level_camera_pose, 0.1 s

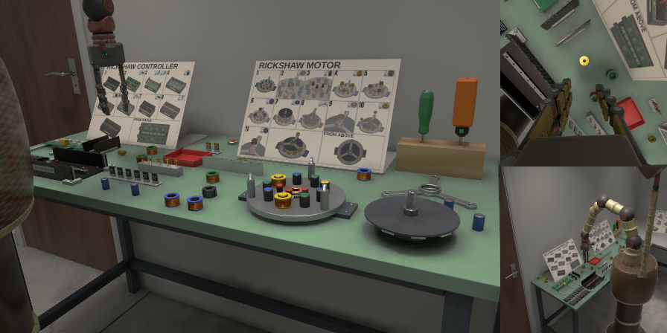R -413 199 1209, 1 100 -1, 86 -1 50, 43. Base. Camera 361, -2 32 95, 100 5 0
R397550552501600499586499550043 B500500500

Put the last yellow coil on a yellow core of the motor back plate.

R387549562501600500585499553043
